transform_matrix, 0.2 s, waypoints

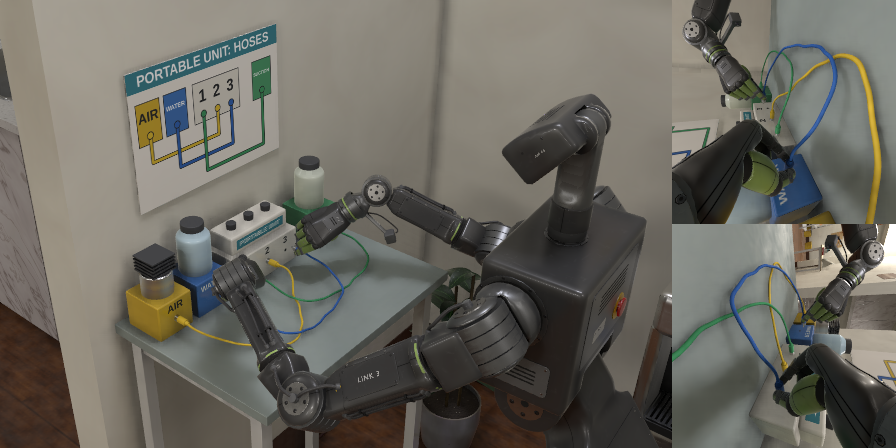R 656 -122 911, 71 -1 -71, 1 100 0, 1, tips 15 37 125, 16 60 126, 6 45 63, -10 44 55, -23 42 51. L 665 108 911, 71 -5 -70, 8 100 1, 2, tips 15 -34 124, 16 -57 126, 7 -45 62, -10 -43 56, -22 -42 51. Base. Camera -345 1144 1935, 50 -70 -51, -81 -59 1
right matrix: -0.707 0.009 0.707 0.656 0.006 1.000 -0.007 -0.122 -0.707 -0.001 -0.707 0.911; gripper: 0.001; thumb: 0.015 0.037 0.125; index: 0.016 0.060 0.126; middle: 0.006 0.045 0.063; ring: -0.010 0.044 0.055; little: -0.023 0.042 0.051
left matrix: -0.700 0.077 0.710 0.665 0.062 0.997 -0.047 0.108 -0.712 0.011 -0.703 0.911; gripper: 0.002; thumb: 0.015 -0.034 0.124; index: 0.016 -0.057 0.126; middle: 0.007 -0.045 0.062; ring: -0.010 -0.043 0.056; little: -0.022 -0.042 0.051
base: 0.000 0.000 0.000

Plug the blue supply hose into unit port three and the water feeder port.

right matrix: -0.695 0.009 0.719 0.663 0.005 1.000 -0.008 -0.121 -0.719 -0.002 -0.695 0.900; gripper: 0.000; thumb: 0.016 0.050 0.120; index: 0.017 0.047 0.122; ring: -0.010 0.043 0.056; little: -0.022 0.042 0.051
left matrix: -0.706 0.065 0.706 0.672 0.055 0.998 -0.037 0.108 -0.706 0.013 -0.708 0.900; gripper: 0.000; thumb: 0.017 -0.046 0.120; index: 0.018 -0.045 0.122; middle: 0.006 -0.045 0.063; little: -0.022 -0.042 0.050
